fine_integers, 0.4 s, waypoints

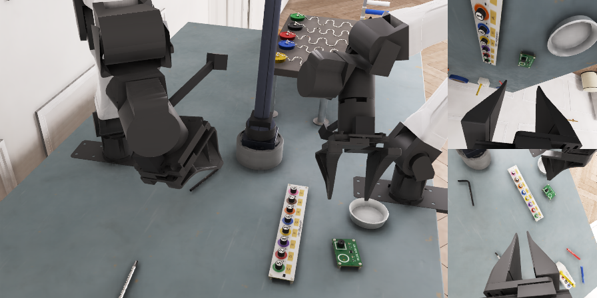R 296 -32 955, -22 36 -90, 35 90 28, 18. L 206 176 858, 65 11 -75, -19 98 -3, 58. Camera 846 102 1366, -80 -17 -57, -21 98 1
29624,-3172,95458,-4470,-27815,-4805,1771,20648,17593,85765,-2484,24140,539,5782

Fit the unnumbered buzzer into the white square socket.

29614,-3161,95438,-4606,-27801,-4827,1771,20425,18021,85802,-2504,24179,696,5778
